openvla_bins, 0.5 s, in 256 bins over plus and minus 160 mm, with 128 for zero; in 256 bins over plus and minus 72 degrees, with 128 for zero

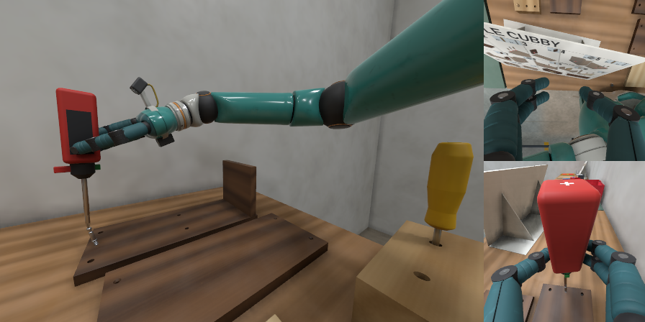R -251 -24 258, -70 45 -56, -67 -14 73, 35, tips 0 -24 143, 12 28 147, -12 28 147. L -343 -105 -136, 2 99 15, 83 -10 55, 43, tips 0 30 145, 12 -30 147, -12 -30 147. Base. Camera 201, 0 -99 -14

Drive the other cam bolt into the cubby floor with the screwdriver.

128 131 128 128 128 128 40 128 128 128 128 128 128 128 128 128 128 128 128 128 128 128 88 128 128 128 128 128 128 128 128 128 128 128 128
